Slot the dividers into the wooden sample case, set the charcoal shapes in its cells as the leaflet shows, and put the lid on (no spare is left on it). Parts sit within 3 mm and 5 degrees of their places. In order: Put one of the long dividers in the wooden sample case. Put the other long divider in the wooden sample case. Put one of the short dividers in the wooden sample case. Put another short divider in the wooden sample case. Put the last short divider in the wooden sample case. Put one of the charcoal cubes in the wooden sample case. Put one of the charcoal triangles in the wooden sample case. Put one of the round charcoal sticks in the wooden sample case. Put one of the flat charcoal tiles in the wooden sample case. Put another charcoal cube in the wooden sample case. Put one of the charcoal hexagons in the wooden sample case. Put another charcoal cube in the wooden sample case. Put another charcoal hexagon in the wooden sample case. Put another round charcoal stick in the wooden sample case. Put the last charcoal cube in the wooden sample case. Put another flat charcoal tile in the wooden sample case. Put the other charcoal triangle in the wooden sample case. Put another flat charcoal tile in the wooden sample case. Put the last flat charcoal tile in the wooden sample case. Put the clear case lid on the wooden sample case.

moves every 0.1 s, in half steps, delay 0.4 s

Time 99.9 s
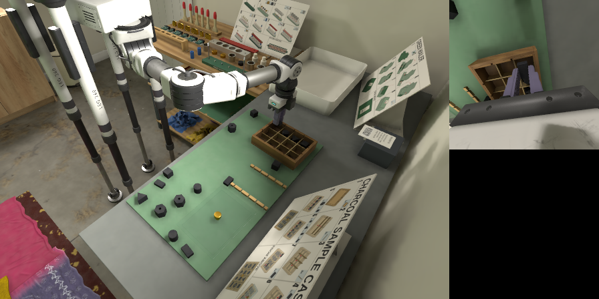C547 R555663449500600500570500571019e477599403

R500516498
R500520498
R500520500
R501520502
R501522502
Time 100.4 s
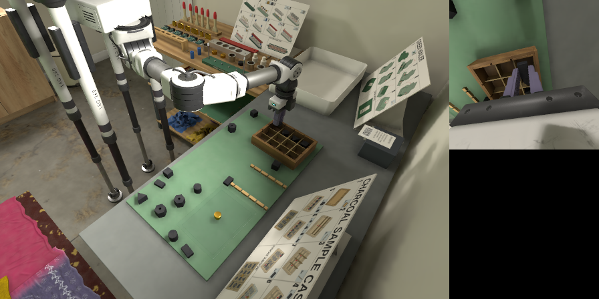C547 R555664449500600500570500571019e477599403

R501522502
R500524500
R500520500
R500514500
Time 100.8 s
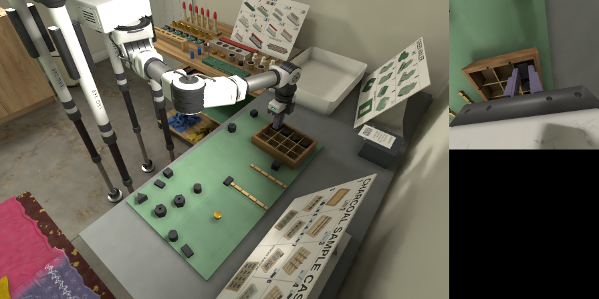C547 R555668449500600500570500571019e477601403

R502506500
hold
hold
hold
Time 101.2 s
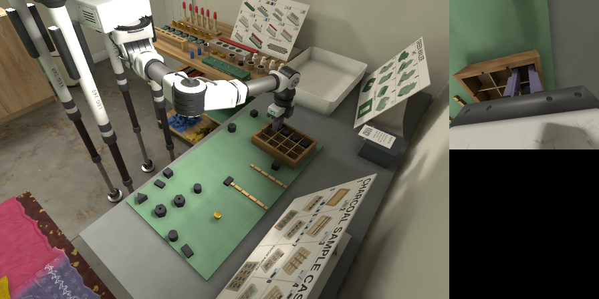C547 R555673449500600500570500571019e477603403

R498500500500500500510
R498500500500500500503
hold
hold
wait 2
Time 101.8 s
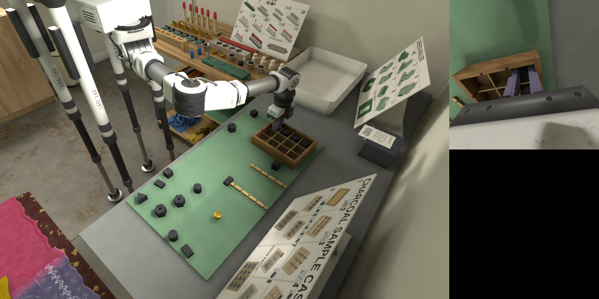C547 R555673449500600500570499571019e477604403

hold
R500488500
R500476500
R500462500
R500456502
R488452516500502500500
